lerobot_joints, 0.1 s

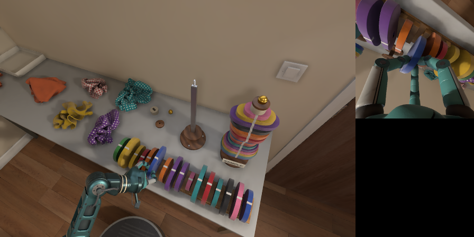R joints 8 -11 130 -39 -84 -83, 429 -117 941, 63 -7 -78, 15 99 3, 14, tips 0 -20 152, 11 7 149, -11 6 150. Torso joints 732. Base. Camera 246 -358 1692, 53 22 -82, 30 -95 -6
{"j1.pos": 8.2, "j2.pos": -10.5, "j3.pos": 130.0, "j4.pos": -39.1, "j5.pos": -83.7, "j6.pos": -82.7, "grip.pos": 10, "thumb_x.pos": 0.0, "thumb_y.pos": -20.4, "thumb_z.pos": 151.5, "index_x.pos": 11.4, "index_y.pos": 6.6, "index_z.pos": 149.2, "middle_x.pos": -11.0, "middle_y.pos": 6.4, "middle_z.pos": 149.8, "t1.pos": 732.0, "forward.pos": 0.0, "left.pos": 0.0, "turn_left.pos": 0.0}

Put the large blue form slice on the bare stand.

{"j1.pos": 10.3, "j2.pos": -9.0, "j3.pos": 134.5, "j4.pos": -36.8, "j5.pos": -87.3, "j6.pos": -80.7, "grip.pos": 0, "thumb_x.pos": 0.0, "thumb_y.pos": -6.0, "thumb_z.pos": 144.9, "index_x.pos": 1.4, "index_y.pos": -0.4, "index_z.pos": 144.2, "middle_x.pos": -0.4, "middle_y.pos": -0.4, "middle_z.pos": 143.7, "t1.pos": 732.0, "forward.pos": 0.1, "left.pos": 0.0, "turn_left.pos": 0.0}
